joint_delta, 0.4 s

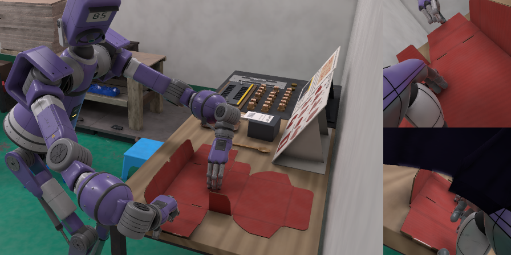R joints 87 38 -28 32 103 -102 -101, 559 -315 22, 3 40 -92, 6 91 40, 30, tips 16 15 107, 16 77 108, 6 43 75, -10 40 66. L joints 94 11 -57 56 82 -71 -52, 610 -25 16, 2 -2 -100, -12 99 -2, 89, tips 15 6 124, 21 -98 125, 4 -98 125, -12 -99 122. Torso joints 376. Base. Camera 940 -1153 764, -31 85 -43, 93 36 4

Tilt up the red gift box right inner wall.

R472540485670543539625498t500503499i500500500m500500500r500500500 L497494495484498498491484t500494501m502503502r500500500 T499 B500500500
